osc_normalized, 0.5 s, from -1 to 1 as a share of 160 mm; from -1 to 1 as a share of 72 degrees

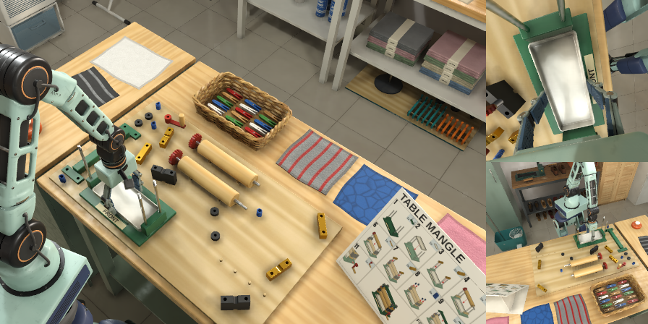R 353 -38 50, 0 0 -100, -95 31 0, 89. Base. Camera -270 -619 1253, 58 20 -79, 37 -93 3

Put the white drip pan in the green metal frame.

[-0.003, 0.013, 0.012, 0.001, 0.004, 0.000, -0.21, 0.000, 0.000, 0.000]
